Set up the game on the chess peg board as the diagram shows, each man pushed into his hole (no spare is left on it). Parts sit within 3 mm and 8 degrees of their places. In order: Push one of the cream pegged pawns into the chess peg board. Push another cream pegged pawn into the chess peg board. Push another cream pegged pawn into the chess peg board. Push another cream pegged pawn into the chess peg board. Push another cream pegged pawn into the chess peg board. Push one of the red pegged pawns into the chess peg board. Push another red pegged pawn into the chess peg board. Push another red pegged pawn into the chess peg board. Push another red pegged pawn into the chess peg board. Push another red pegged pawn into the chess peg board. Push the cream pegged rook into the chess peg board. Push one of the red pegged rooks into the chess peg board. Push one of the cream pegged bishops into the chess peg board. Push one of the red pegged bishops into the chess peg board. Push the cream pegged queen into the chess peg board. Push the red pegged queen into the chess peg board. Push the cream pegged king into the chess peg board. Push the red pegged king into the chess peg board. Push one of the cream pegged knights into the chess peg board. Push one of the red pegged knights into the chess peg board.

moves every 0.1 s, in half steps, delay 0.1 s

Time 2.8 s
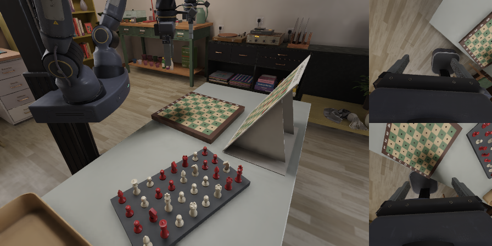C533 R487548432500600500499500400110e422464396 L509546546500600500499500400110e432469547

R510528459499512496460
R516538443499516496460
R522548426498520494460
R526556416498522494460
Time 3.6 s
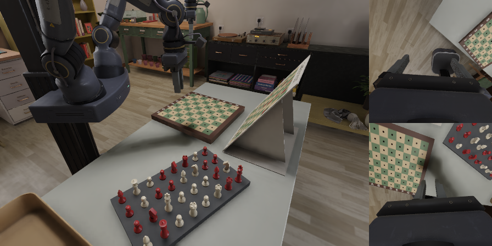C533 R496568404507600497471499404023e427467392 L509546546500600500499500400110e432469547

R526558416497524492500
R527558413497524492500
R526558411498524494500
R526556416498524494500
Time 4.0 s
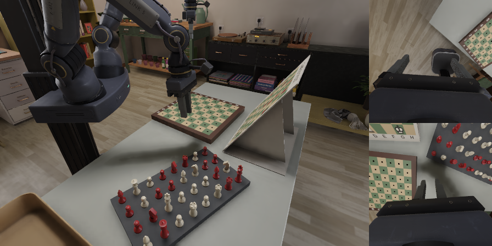C533 R502582385511599493454499411023e434472388 L509546546500600500499500400110e432469547

R523550425497522492500
R518540439498518494500
R512528458498512497500
R508518473498508497500
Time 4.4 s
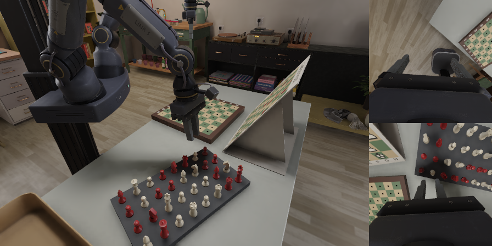C533 R507592370513599491441500419023e442479384 L509546546500600500499500400110e432469547

R504508485
hold
hold
hold
hold
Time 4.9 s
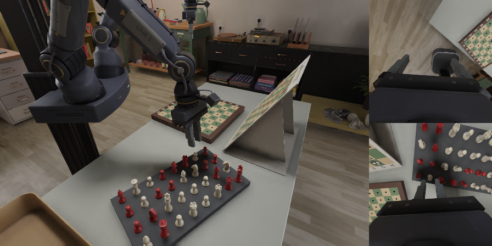C533 R508594367514598489440500420023e444482383 L509546546500600500499500400110e432469547

hold
R497496502
hold
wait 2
R500518500
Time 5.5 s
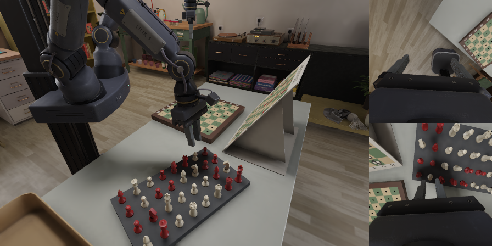C533 R508593367514598489440500420023e443481383 L509546546500600500499500400110e432469547

R501538502
R500554503
R500560503
R498548501
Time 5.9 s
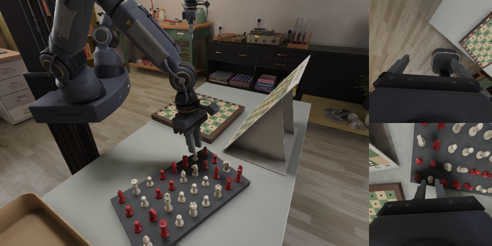C533 R508602367514598490440500420023e447485383 L509546546500600500499500400110e432469547

R497526500
R498510501
R498502501
hold
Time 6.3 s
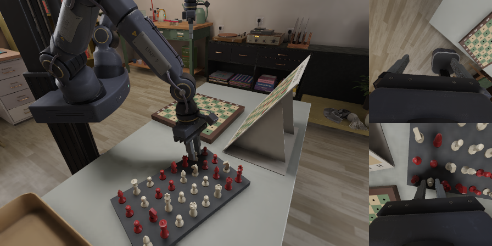C533 R508608367514598489440500420023e451489382 L509546546500600500499500400110e432469547

R498498501500500500476
hold
hold
hold
R499498498
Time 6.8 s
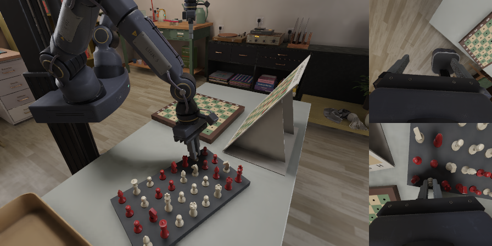C533 R508608368514598489440500420011e451489382 L509546546500600500499500400110e432469547

hold
R498496501
R498486501
R498472504
R500456517
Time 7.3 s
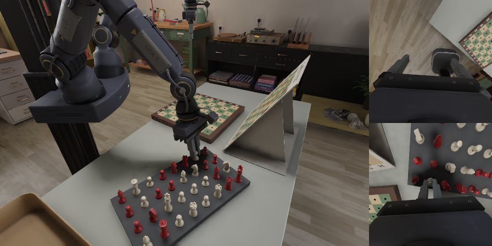C533 R508605368514598489439500420011e450487382 L509546546500600500499500400110e432469547

R502448538e480470517
R503462567
R505478594
R505490609
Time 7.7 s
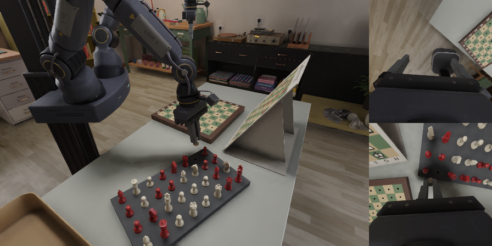C533 R509598378514598490440500420011e447483386 L508546546500600500499500400110e432469547

R506494610
R506496606
R505494609
R505494609
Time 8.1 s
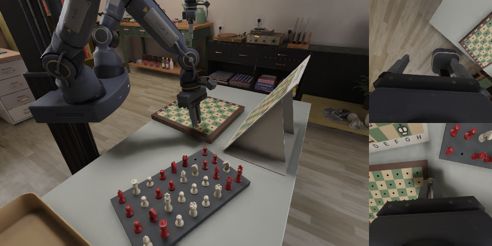C533 R511597401514598489439500420011e451480399 L509546546500600500499500400110e432469547

R505494609
R507494605
R507494607e515508556
R506496606
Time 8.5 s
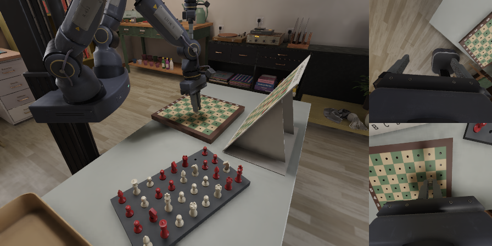C533 R512596425514598489439500420011e454479413 L509546546500600500499500400110e432469547

R506496606
R507494607
R505494609
R504494607
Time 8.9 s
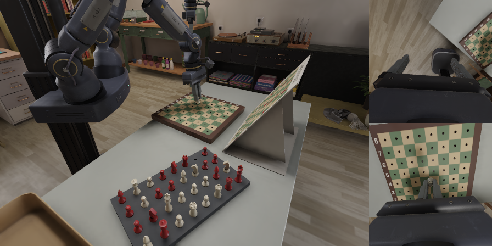C533 R514595448514598489439500420011e456482426 L509546546500600500499500400110e432469547

R506494606
R507494605
R507498600
R504510580
